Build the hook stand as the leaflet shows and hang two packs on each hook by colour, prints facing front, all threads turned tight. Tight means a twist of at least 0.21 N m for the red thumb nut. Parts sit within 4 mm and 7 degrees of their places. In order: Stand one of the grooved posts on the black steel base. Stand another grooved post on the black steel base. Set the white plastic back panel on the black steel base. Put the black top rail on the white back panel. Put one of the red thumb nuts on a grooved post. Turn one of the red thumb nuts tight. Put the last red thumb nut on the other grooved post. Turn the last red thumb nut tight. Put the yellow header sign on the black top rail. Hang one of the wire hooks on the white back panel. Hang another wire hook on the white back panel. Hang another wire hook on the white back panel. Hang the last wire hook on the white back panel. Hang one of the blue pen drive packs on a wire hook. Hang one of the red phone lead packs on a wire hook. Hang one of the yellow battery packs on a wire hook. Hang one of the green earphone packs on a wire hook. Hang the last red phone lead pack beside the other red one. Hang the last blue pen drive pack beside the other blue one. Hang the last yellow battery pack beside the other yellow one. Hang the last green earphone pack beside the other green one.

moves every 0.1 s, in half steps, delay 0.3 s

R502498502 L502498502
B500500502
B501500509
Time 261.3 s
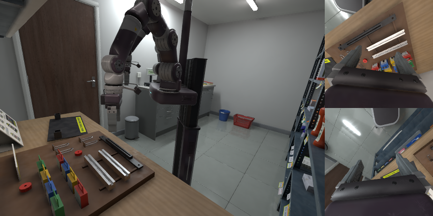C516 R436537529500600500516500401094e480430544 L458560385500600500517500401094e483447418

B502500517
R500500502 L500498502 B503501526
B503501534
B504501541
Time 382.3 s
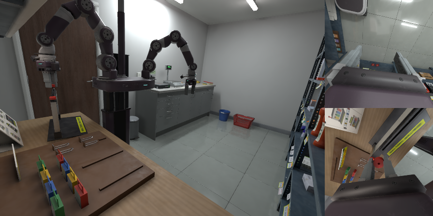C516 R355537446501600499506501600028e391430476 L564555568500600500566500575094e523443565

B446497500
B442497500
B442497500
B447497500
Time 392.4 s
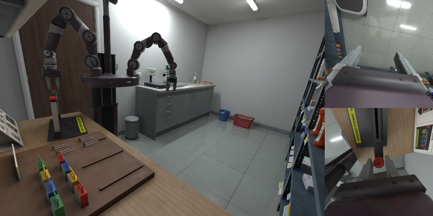C516 R315551503501600500443501418036e344433515 L525556599500600500567500575094e483443598

R500498500500392500500
R500500500498390500500
R500500500498392500500
R500498498498392500500
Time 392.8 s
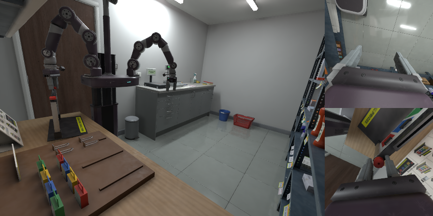C516 R315551503501600500523499403036e344433516 L525556599500600500567500575094e483443598

R500498498498390500500
R498500500500390500500
R498500500500390500500
R500500500498390500500
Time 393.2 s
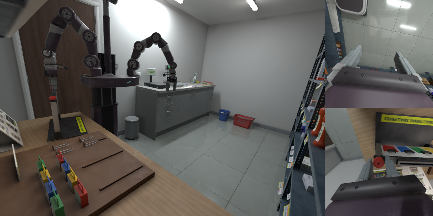C516 R315551503501600499582498442036e344433516 L525556599500600500567500575094e483443598

R502500500498392500500
R502500500498390500500
R500500500498390500500
R500498500498392502500
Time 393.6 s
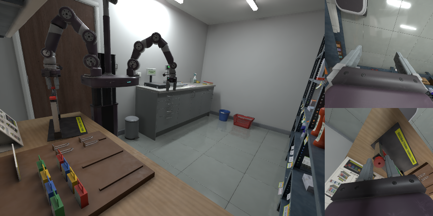C516 R315551503502600499597498522036e344433516 L525556599500600500567500575094e483443598

R500498500498390502500
R500500500498392500500
R500500500498392500464
R500500500500424500500
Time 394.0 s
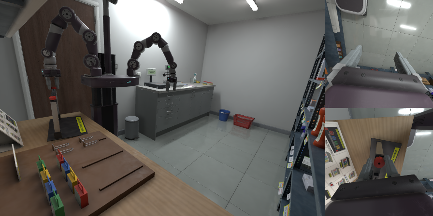C516 R315551503501600500539500592036e345433516 L525556599500600500567500575094e483443598

R500498500500468500500
hold
R498498500500502500500
R498498500500534500500
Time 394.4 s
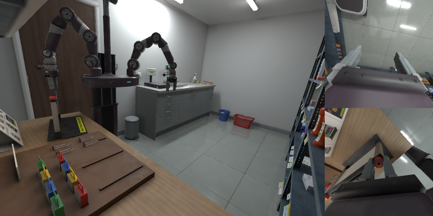C516 R315551503502600500484501599028e345433516 L525556599500600500567500575094e483443598

R500498500500578500500
R500500500502602500500
R500498500502606500500
R500498500502608500500
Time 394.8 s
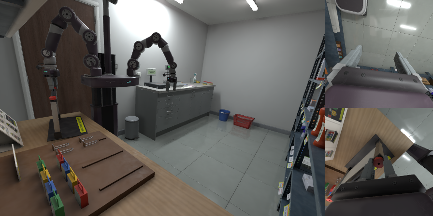C516 R315551503502600499503501600028e345433516 L525556599500600500567500575094e483443598

R500500500504608499500
R500500500503608497500
R502500502502608498500
R502500502502608498500
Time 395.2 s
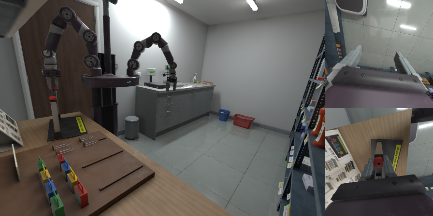C516 R315551503501600499575500566028e345433516 L525556599500600500567500575094e483443598

R502498502502610498500
R502498500501608496500
R502500500501608496500
R502500500502610498500
